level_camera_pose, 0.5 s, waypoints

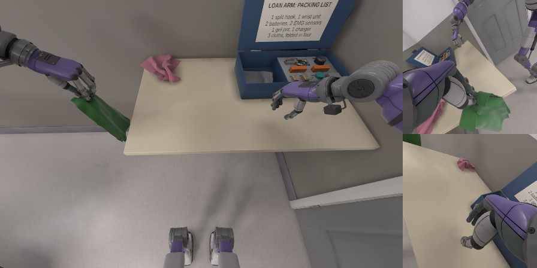R 277 415 330, 0 100 0, -57 0 82, 36, tips 15 22 124, 21 72 125, 4 72 125, -12 73 121. L -353 351 340, 14 99 0, -99 14 0, 0, tips 14 -35 125, 23 -46 124, 4 -47 126, -12 -48 122. Base. Head 0 60. Camera 1287, 0 87 50, 100 0 0
R569604332500600500443500582036t500500500i500500500m500500500r500500500 L412588335514599500401514500000t500500500i500500500m500500500r500500500 B500500500 E500500

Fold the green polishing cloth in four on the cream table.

L417604335510599500401510500001t503480493i497509497m500505497r500499500
